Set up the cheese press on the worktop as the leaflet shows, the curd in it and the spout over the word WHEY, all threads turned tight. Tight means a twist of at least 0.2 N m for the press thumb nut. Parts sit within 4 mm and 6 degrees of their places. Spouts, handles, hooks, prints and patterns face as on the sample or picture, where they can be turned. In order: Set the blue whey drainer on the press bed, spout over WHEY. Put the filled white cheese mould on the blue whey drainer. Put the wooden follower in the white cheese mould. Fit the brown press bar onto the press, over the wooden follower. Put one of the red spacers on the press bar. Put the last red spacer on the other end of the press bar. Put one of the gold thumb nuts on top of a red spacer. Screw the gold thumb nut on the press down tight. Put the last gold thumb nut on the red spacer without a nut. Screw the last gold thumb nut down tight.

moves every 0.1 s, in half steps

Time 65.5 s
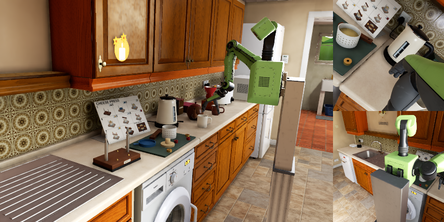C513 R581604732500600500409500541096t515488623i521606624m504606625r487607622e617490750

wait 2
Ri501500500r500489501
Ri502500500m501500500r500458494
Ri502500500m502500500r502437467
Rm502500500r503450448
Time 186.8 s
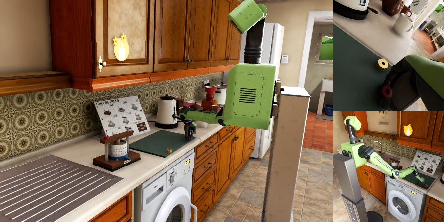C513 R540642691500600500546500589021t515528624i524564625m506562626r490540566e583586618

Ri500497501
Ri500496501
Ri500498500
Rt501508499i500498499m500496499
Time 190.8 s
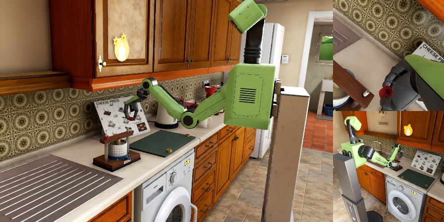C513 R451592615501600500410501544018t515529624i523561625m506561625r490543556e532581584

R488528485
hold
hold
hold
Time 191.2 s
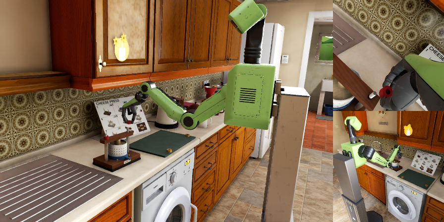C513 R450596613500600500409500541018t515529624i523561625m506561625r490543556e533583583

R495506485500496500500
R492512476502490501500
R493514478
R496512488500496500500
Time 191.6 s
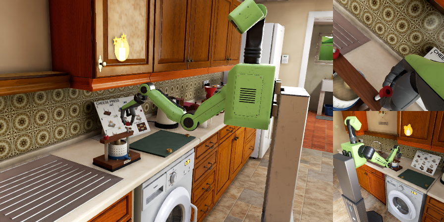C513 R448598610500600501407499536018t515529624i523561625m506561625r490543556e533584581

R498512495500498500500
R499514497
R500514500
R501514498
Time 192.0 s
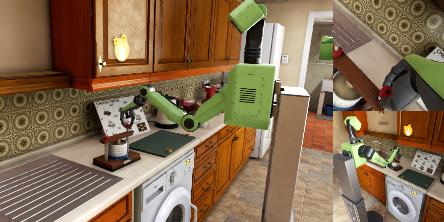C513 R448601609500600501407499536018t515529624i523561625m506561625r490543556e533584580

hold
hold
hold
R499514497
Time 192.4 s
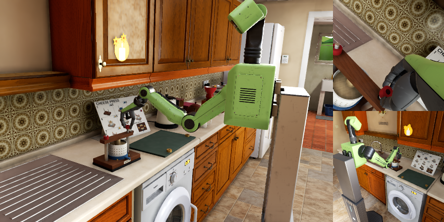C513 R448602609500600501407500536018t515529624i523561625m506561625r490543556e534585580

R501526498
R501530498
R500522500
R498512499
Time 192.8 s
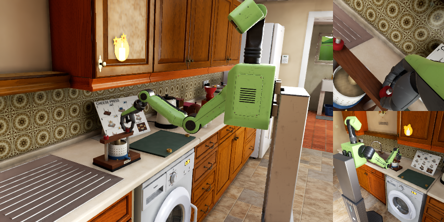C513 R448606609500600501407499536018t515529624i523561625m506561625r490543556e535587579

hold
hold
hold
Rt500509498i500496499m500496498
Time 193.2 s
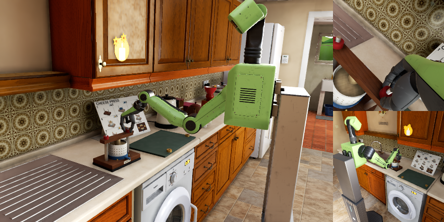C513 R448607609500600501407500536018t515529624i523561625m506561625r490543556e535587579

Rt499500500i500499500m500499500
Rt500499500i500502500m500501500
R501500498t501498500i500503500m500503500
Rt501497500i500504500m500504500
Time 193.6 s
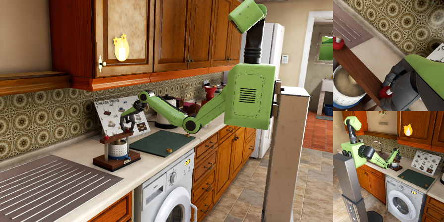C513 R448607609500600501407500536023t514526624i524564625m506564625r490543556e535587579

Rt501494500i500508500m500509500r500499502
Rt500496500m500507500r500499505
Ri500505500r500499506
Rr500499506
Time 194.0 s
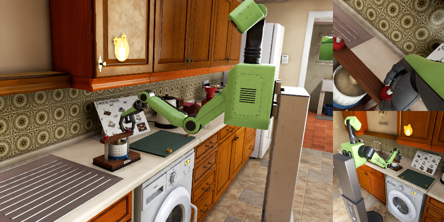C513 R448607609500600501407500536034t515522625i524571625m506572625r490541561e535587579

Rr500499505
R500494500r500499504
R500486500
R500474500
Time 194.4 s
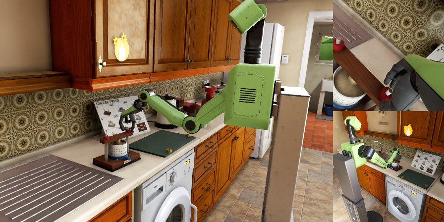C513 R448606609500600501407500536035t515522625i524571625m506572625r490540566e535586579

R500464500
R500456500t500495500i500506500m500506500
R500456500
R500466500m500504500
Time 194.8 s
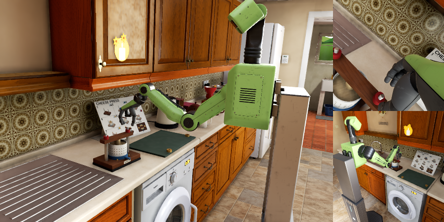C513 R448597609500600501407499536044t515518625i524577625m506577625r490540566e532584580

R500484500
hold
hold
R513506522500508500500
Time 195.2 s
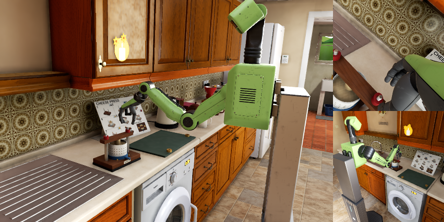C513 R448596609500600501407499536045t515517624i524577625m506577625r490540566e532583580

R531514543501518503500
R552532551501522503500
R568546546499524502500
R578554537497524501500
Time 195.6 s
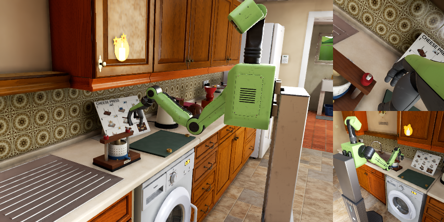C513 R460603619498600501414498551045t515517624i524577625m506577625r490540566e541589585

R579556529498524499500
R578556525498522499500
R580556525500522500500
R582554526500522500500
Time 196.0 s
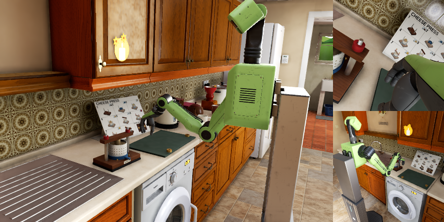C513 R477615624498600501424498564045t515517624i524577625m506577625r490540566e557599587

R585554525499524497500
R583554524499524497500
R581554523501522498500
R579552523501522498500
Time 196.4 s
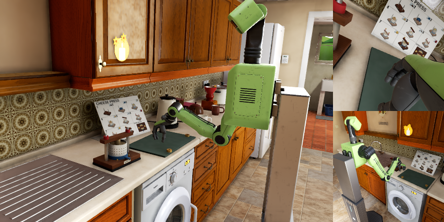C513 R494626628499600500435499576045t515517624i524577625m506577625r490540566e575604590

R577550522499522497500
R568542519501518498500
R550532514500514500500
R527516508
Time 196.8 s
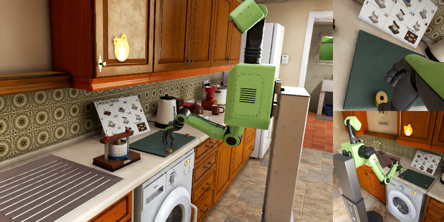C513 R507634632499600500445500584045t515517624i524577625m506577625r490540566e590605592

R508506503
R500500500
hold
R500502500
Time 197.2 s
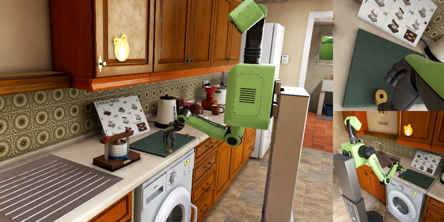C513 R507635632499600500445500584045t515517624i524577625m506577625r490540566e591605592

R501520503501496498500
R499538502501494498500
R500540500500494500500
R500528500
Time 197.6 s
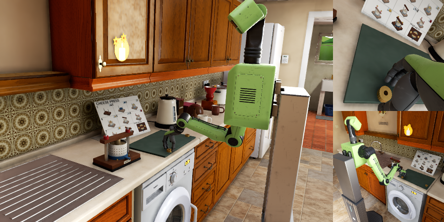C513 R507641632500600500442500582045t515517624i524577625m506577625r490540566e592605591

R500514500500498500500
hold
hold
Rt500506500i500496500m500496500
Ri500495500m500495500
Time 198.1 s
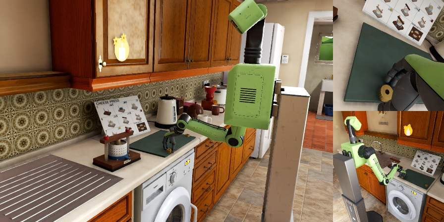C513 R507642632500600500442500581044t515518625i524577625m506576625r490540566e592605591

Rt500506500m500495500
Rt500505500i500495500m500495500
Rt500504500i500495500m500495500
Rt500504500i500495500m500495500
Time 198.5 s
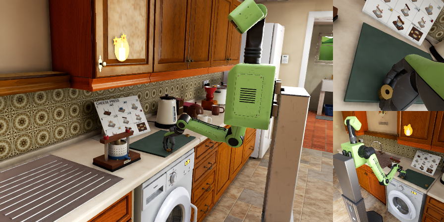C513 R507642632500600500442500581030t515525625i524571625m506569625r490540566e592605591

Rt500505500i500495500m500495500
Rt500500499i500495500m501500500
Rt500502500i500499500m500499500
Rt501509498i499497499m500496499r500500499
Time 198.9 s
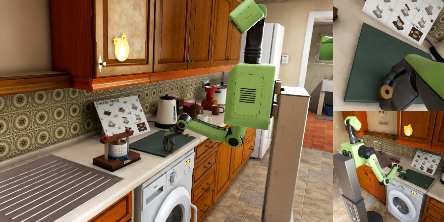C513 R507642632500600500442500581028t515525625i524568626m507568626r490540566e592605591

Rt502516496i499495498m499493497r500500497
Rt502519495i499492498m500492497
Rm500492497r500500497
Rt501517495i499491498m500492497r500500497
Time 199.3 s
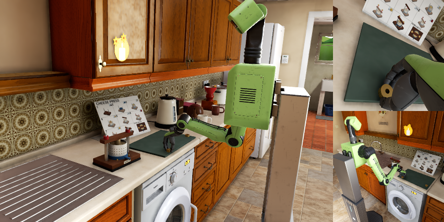C513 R507642632500600500442500581024t516528624i524568625m506567625r490540563e592605591

hold
Rr500500497
hold
Rr500501497
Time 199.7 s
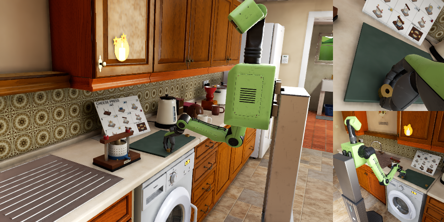C513 R507642632500600500442500581024t515528624i524568625m506567625r490540559e592605591

R498488499500502500500
R497472497
R485454488500500500500t500517495r500501499
R470444476500494500500
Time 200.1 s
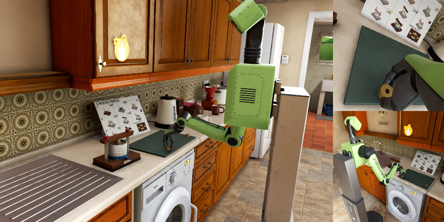C513 R506637631500600500442500582024t515528624i524568625m506567625r490542557e590605591

R449440460499484502500
R435444446497474501500r500501499
R428448440498470499500
R428448441497470501500
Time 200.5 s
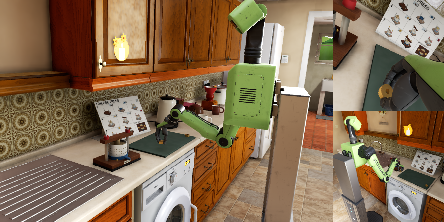C513 R494625622500600499430501572024t515528624i524568625m506567625r490543556e577606586

R428448441497470501500
R428448440497470503500
R428448440497470503500
R428450440497470503500
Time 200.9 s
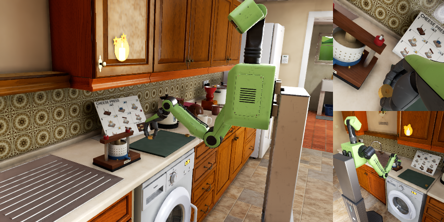C513 R479615610499600498417500555024t515528624i524568625m506567625r490543556e560603579

R427450439497470501500
R426450441497472501500
R422452446499472502500
R419456449499474502500
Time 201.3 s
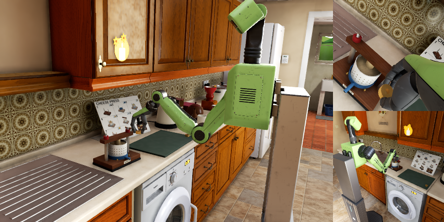C513 R463604598499600496407500536024t515528624i524568625m506567625r490543556e544596573

R414462451499474502500
R410464454500476500500
R410466456502476501500
R410466456502478501500
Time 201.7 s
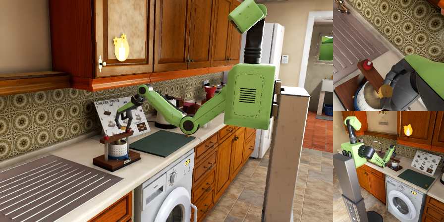C513 R444597589500600497402500519024t515528624i524568625m506567625r490543556e529583569

R410468456504480501500
R415474458504480500500
R442502468504486501500
R470528483501494503500
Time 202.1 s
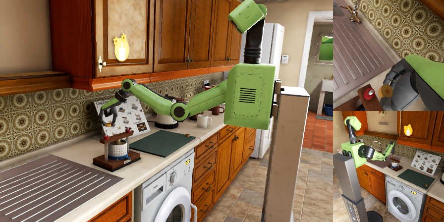C513 R427592581501600500400501505024t515528624i524568625m506567625r490543556e518568567

R491530495
hold
R500500500500500500500
hold
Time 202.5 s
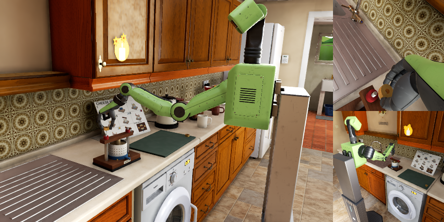C513 R426596581500600500400500505024t515528624i524568625m506567625r490543556e518569567

hold
R500506489502496501500
R501512479503492499500
R502514482501492498500
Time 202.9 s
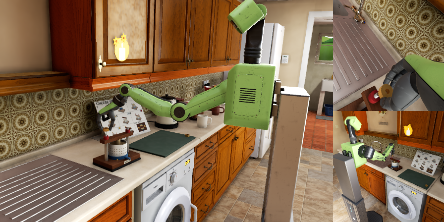C513 R426597578501600501400501502024t515528624i524568625m506567625r490543556e518569566

R502514488
R500514494
R501514498
R500514500
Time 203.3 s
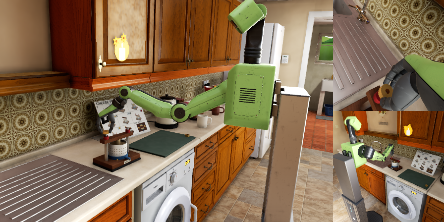C513 R426600577501600501400501500024t515528624i524568625m506567625r490543556e519570565

R500514500
R500508500
hold
hold
hold
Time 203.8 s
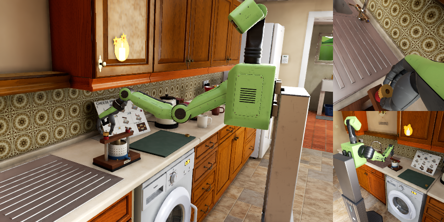C513 R426602577501600501400501500025t515527624i524567625m506566625r490543556e519571565

Rt502513496i499493498m500494498
Rt501504499i500498499m500498499
Rt500499500i500501500m500501500
Rt500498500i500502500m500502500
Rt500497500i500504500m500504500
Rt500497500i500505500m500504500
Rt500490500i500509500m500509500r500498504
